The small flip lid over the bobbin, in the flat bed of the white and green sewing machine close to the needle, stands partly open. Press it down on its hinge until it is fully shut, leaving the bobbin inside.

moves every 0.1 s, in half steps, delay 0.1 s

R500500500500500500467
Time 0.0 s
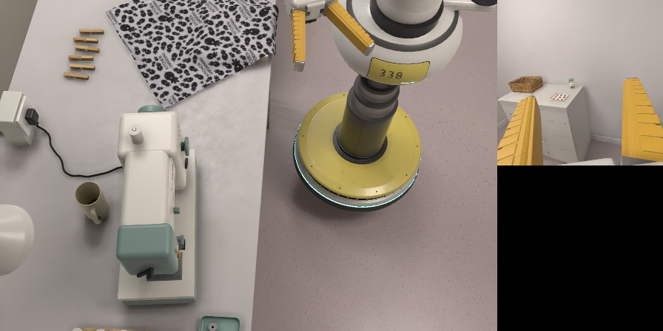C562 R536710419531507405405495469111e578630502

R495500491498504499500
R483500476496512499460
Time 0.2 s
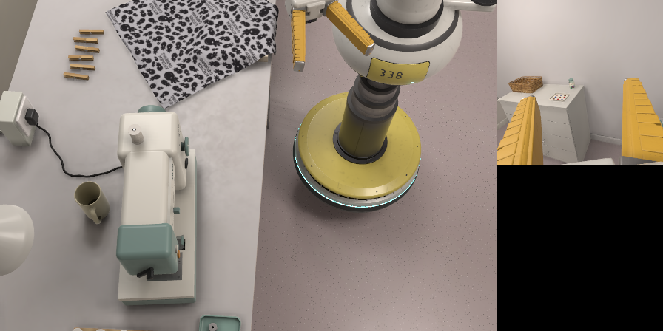C562 R535710418530506405405495470111e578630501

R471500459494520498460
R461500446493528499460
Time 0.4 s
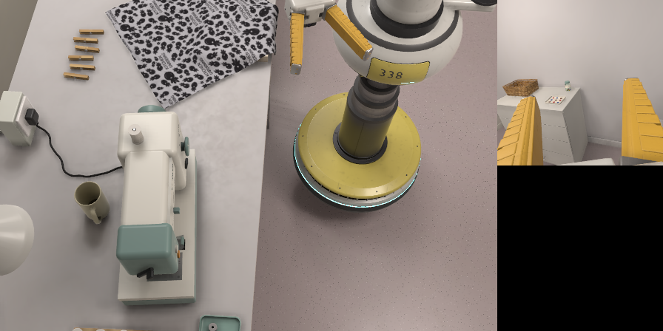C562 R533710414524504403403495476095e576630500

R456502440491534498460
R453502434491538495460
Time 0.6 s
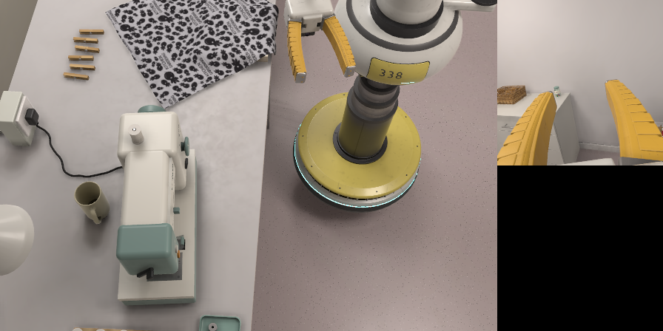C562 R528710408512501401401495488071e574631498

R451502433491538495460
R451502433491538495460
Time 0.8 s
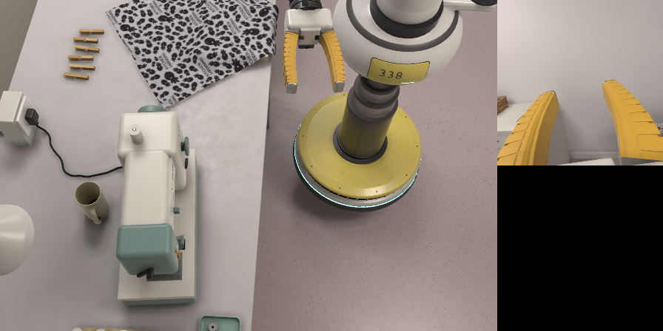C562 R523711400499498400400497501043e572632494

R451504436492540494460
R450508437493540492474
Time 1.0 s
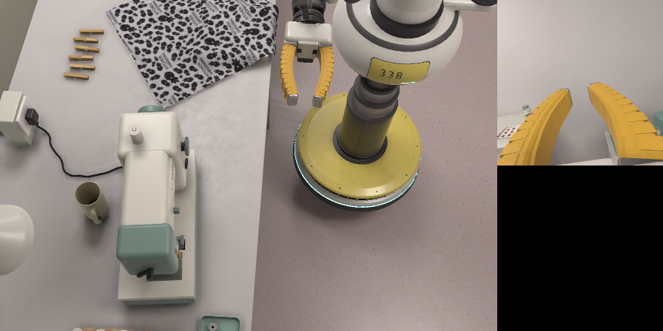C562 R518711394486495401401499514012e570633490

R454512443493540492500
R456518447497540490500
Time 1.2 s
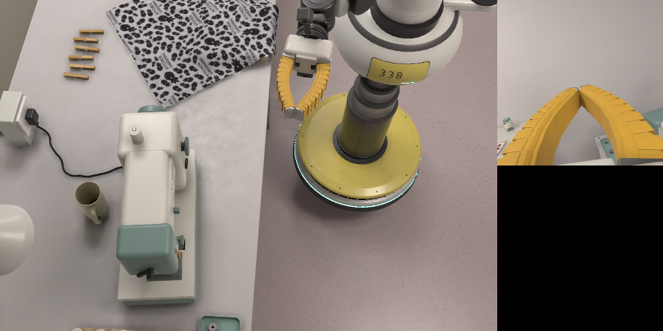C562 R513712387472493404404503528000e568634484

R457528448502540488500
R461536453503538487500
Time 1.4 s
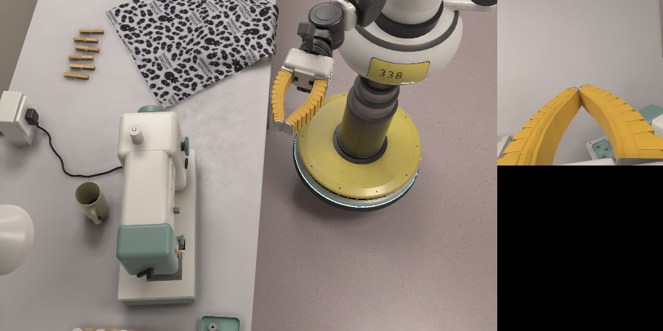C562 R509715382459494409409506541000e568636479

R460548460505536484500
R461562466509536482500
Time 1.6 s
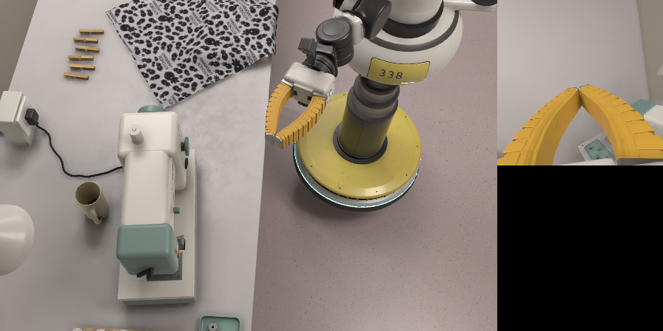C562 R505720377447498415415511552000e568638473

R464572471512534479500
R469584475516530477500
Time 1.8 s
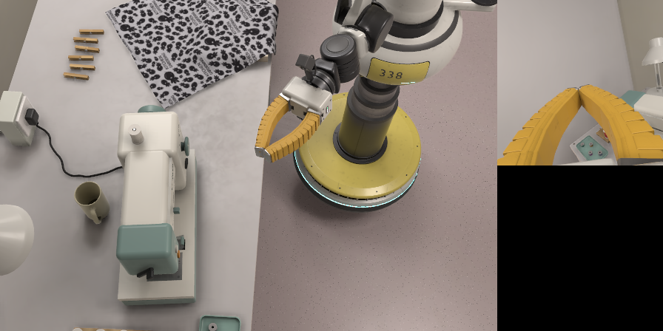C562 R501727374437505422423514563000e567641467

R468590482517528475500
R466596488518526474500
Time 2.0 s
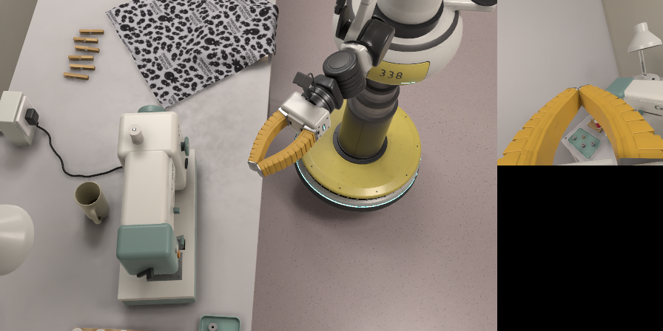C562 R497736372431515429431516571000e566644461

R467598494518524474500
R465602495520524472500
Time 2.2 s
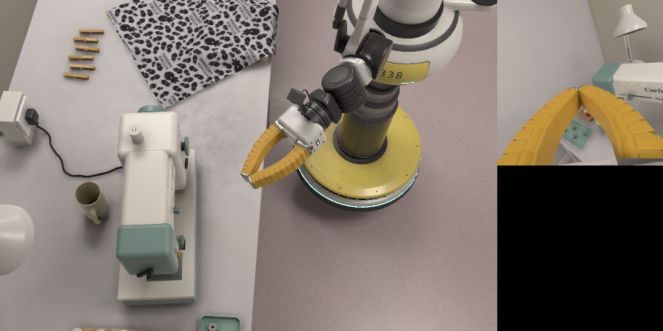C562 R493747372427525437439518577000e564648456

R467598497521522471500
R467598499521520471500
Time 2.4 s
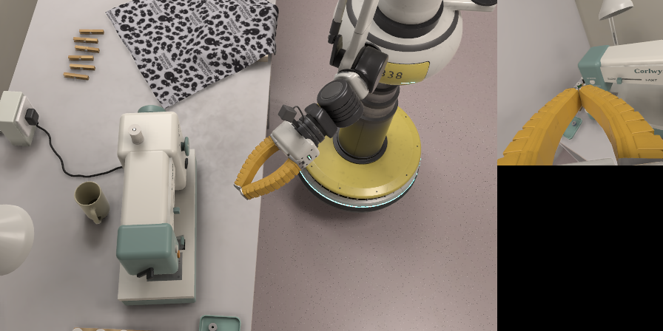C562 R490757371425536445447518583000e563651452

R465600503521520471500
R462600503521518471500
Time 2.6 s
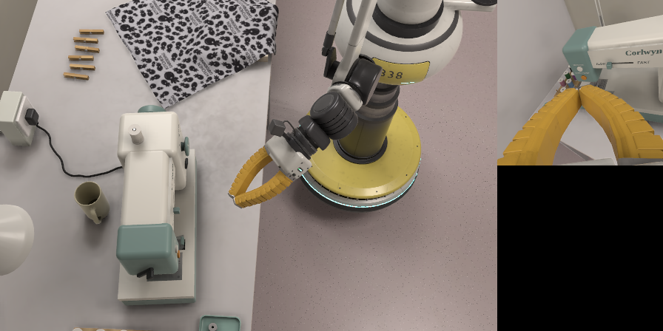C562 R486768371426548453455516588000e560656448

R462590503521516471500
R462582506520516472500
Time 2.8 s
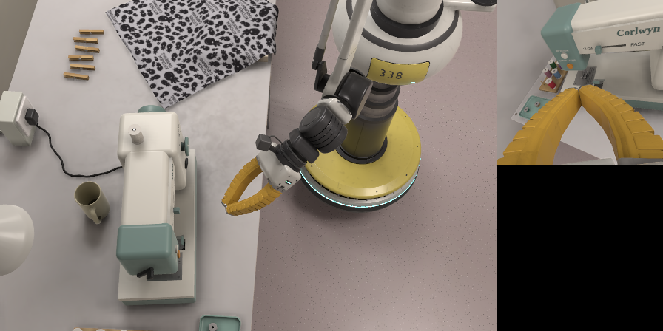C562 R482778371429558461462514591000e556660445

R465566505516512477500
R472552503512510482500
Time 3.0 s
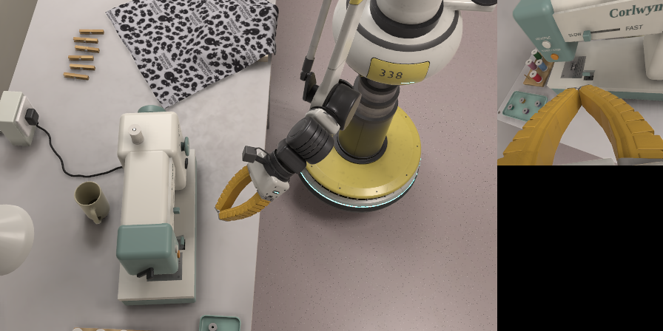C562 R478786372432566469468511594000e553664444

R482530503507506488500
R492514501
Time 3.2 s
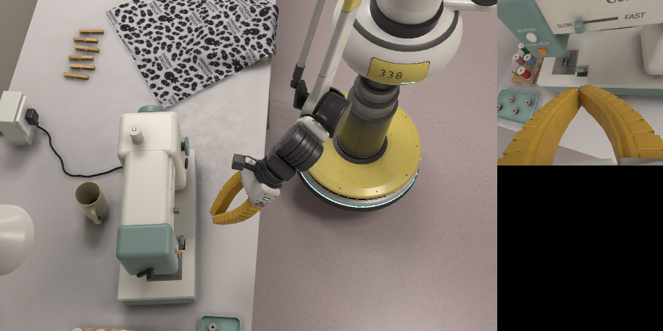C562 R476790372435570472470510595000e552666443

R499502502
hold
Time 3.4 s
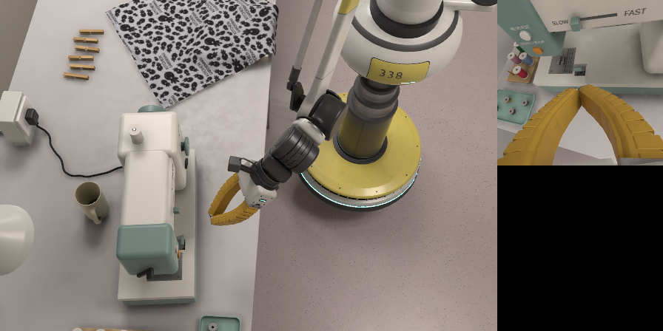C562 R476790372435571473471510595000e551666443

hold
R485504496499500502500
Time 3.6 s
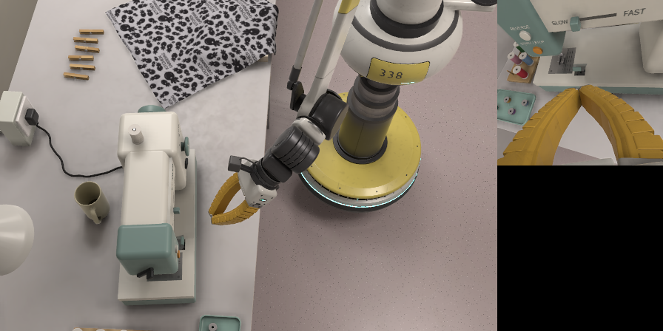C562 R476790372435571472471510595000e551666443

R462512493
R439522490499500504500
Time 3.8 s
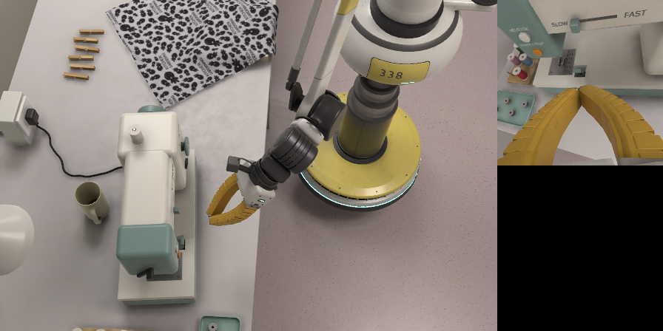C562 R472791371435570472471510595000e549668442

R426528487498500506500
R429528487498500506500
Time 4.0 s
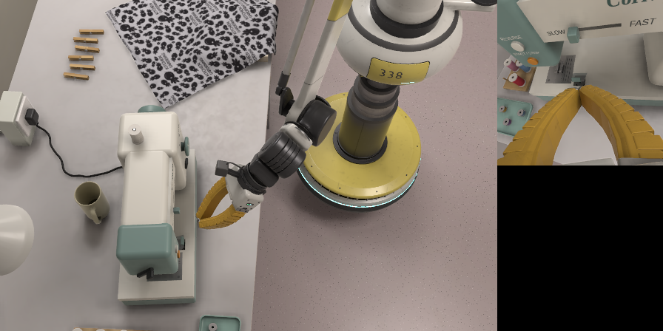C562 R465794370433569472470510595000e545672441

R440524488498500506500
R452520490
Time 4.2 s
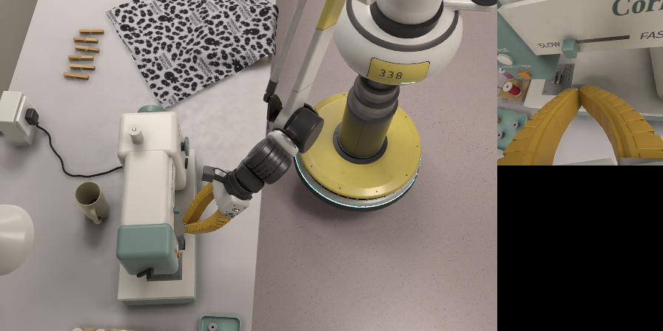C562 R458797369432567471470510595000e542677440

R461518492
R474516494
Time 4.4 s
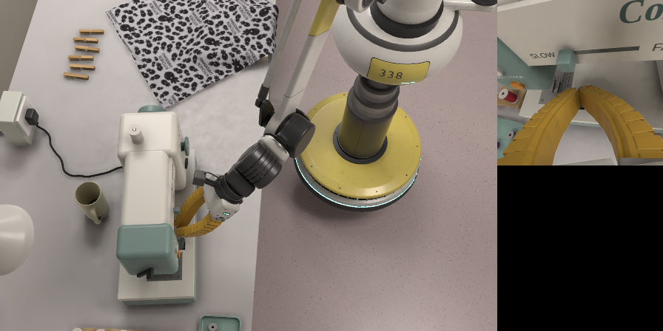C562 R454799368431567471470510595000e540680440

R484518498
R498520496
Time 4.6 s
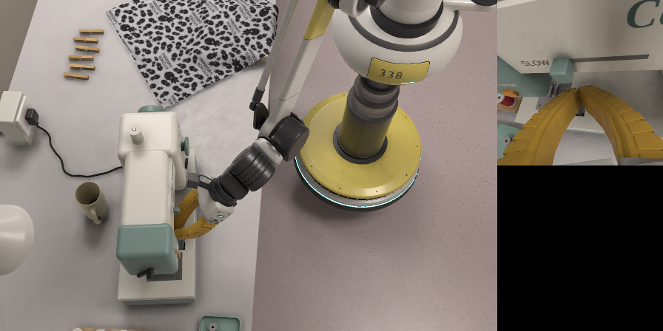C562 R452800367431567471470510595000e539682439

R513520493
R522520489
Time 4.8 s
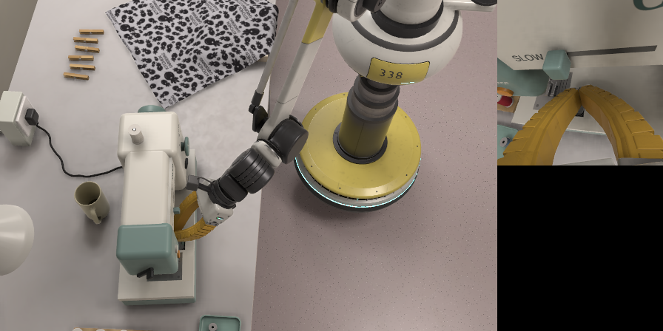C562 R453803367431567471470510595000e539684438

R521522486
R513524490
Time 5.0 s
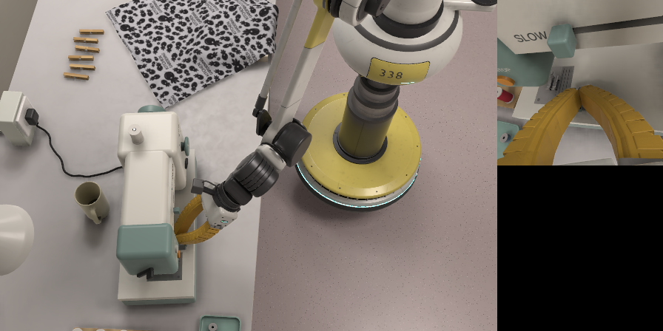C562 R455805365431567471470510595000e539686437

R507524495
R505524497
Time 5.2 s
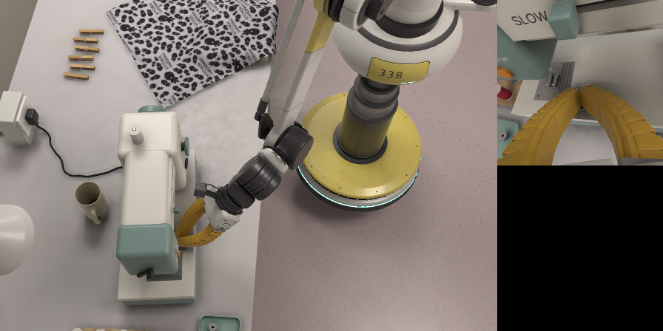C562 R455806365431566471470510595000e539687436

R505530497
R505532497
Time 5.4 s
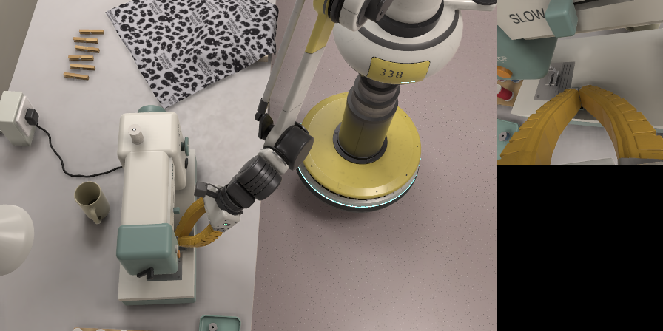C562 R455806365431566470470511595000e539688436

R507532498
hold
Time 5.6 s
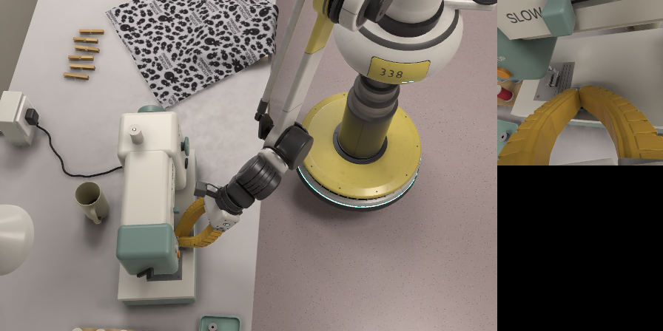C562 R455806365431565470470512595000e539688436

hold
R508510496
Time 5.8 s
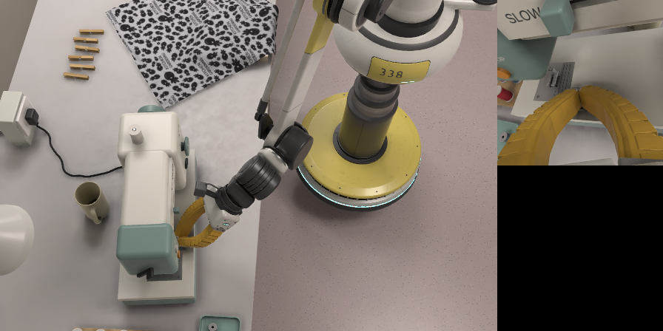C562 R455806365431566470470512595000e539688436

R511490499504500498522
R523474503
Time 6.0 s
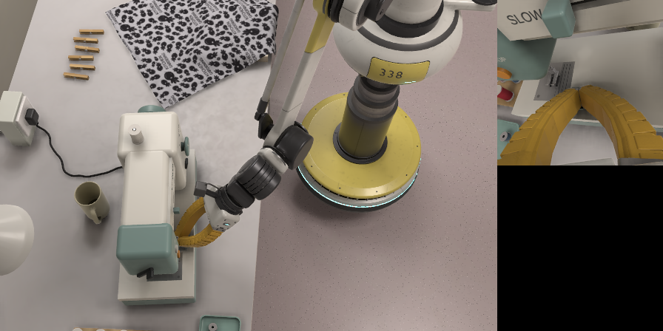C562 R456805365431566471471511595000e540686437

R540458514503500500540
R558450526501500498540
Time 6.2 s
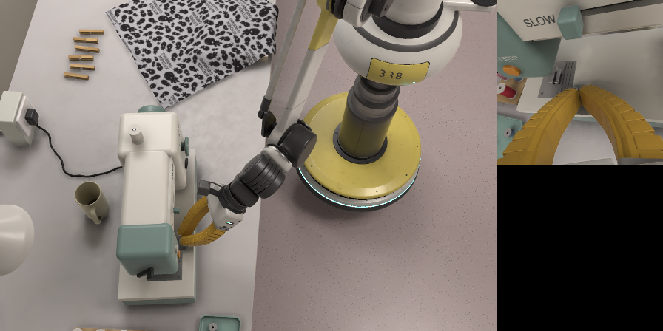C562 R460801366431567471471511595018e542681438

R575450531500500500540
R583450533500500500540
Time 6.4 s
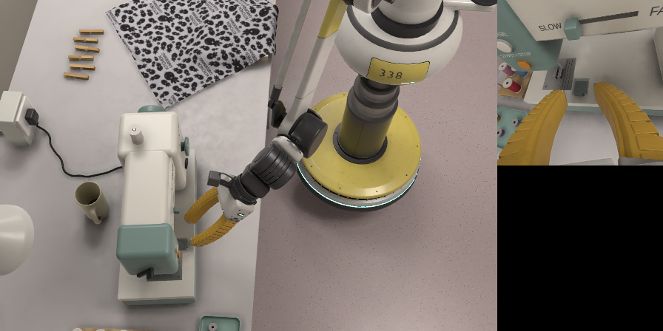C562 R467796370431567471471511595056e546674439

R583452533500500500540
R564462528500500500530
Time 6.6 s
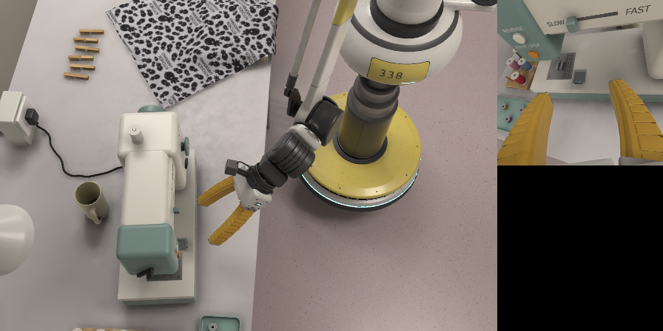C562 R476791373431567471470511595096e551667441

R545474518
R524486509
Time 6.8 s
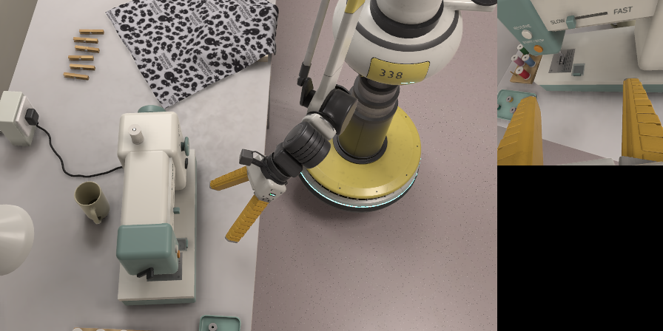C562 R481788376431567471470511595111e554664443

hold
hold
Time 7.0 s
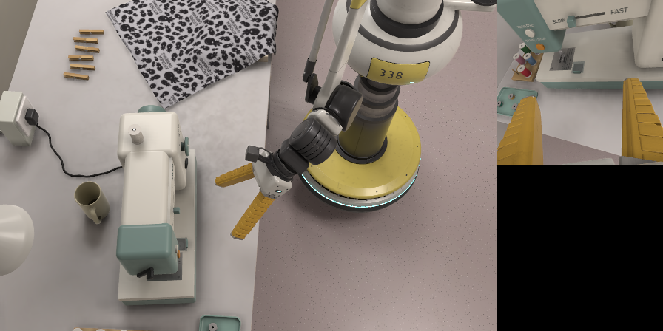C562 R483787376431567471470511595111e555663443

hold
hold
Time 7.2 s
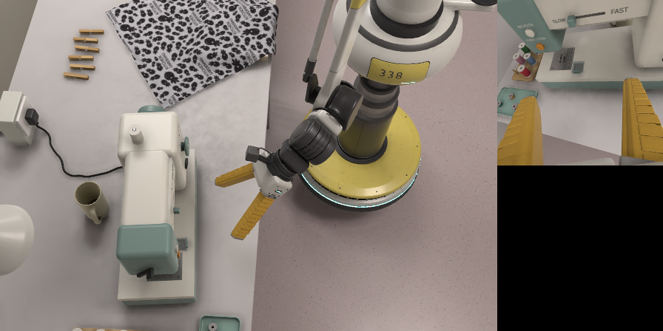C562 R482787376431567471470511595111e555663443

hold
hold
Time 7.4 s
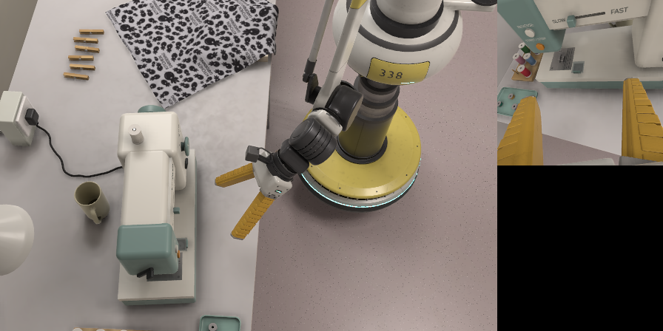C562 R482787376431567471470511595111e555663443

hold
hold
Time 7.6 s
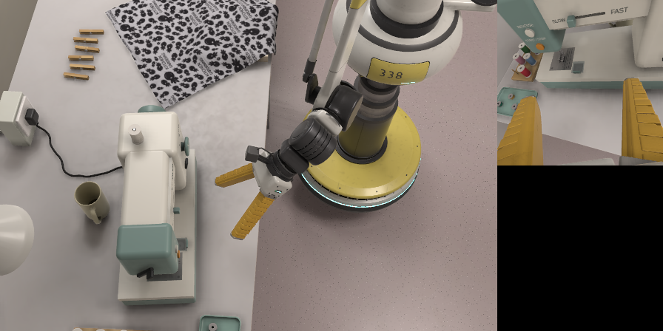C562 R482787376431567471470511595111e555663443

hold
hold
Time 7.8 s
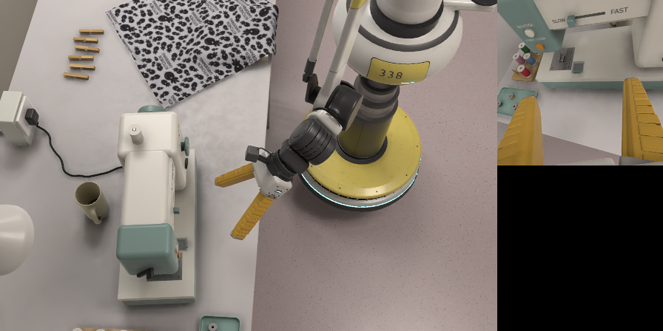C562 R482787376431567471470511595111e555663443

done
